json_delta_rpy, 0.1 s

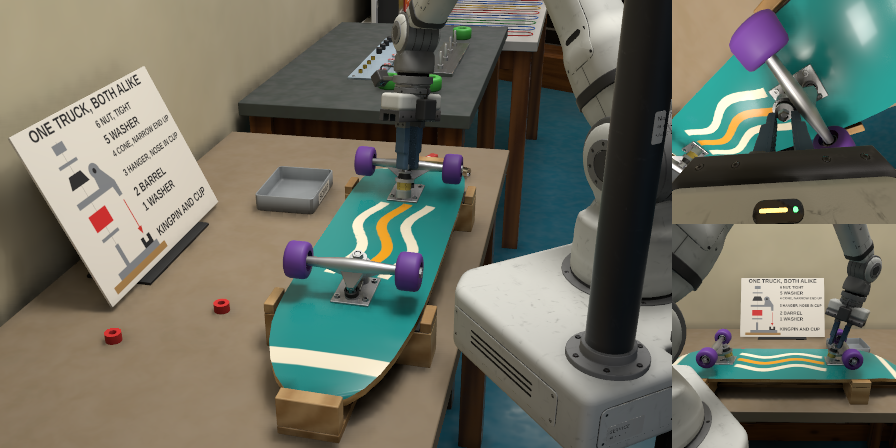R 557 53 959, -19 17 -97, 31 -92 -22, 18. Base. Camera -651 718 1489, 83 -36 -43, -41 -91 -3

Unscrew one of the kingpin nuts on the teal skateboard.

{"arm": {"position": {"x": -0.9, "y": 0.1, "z": 3.2}, "rotation": {"roll": -1.8, "pitch": 1.3, "yaw": -8.4}}}
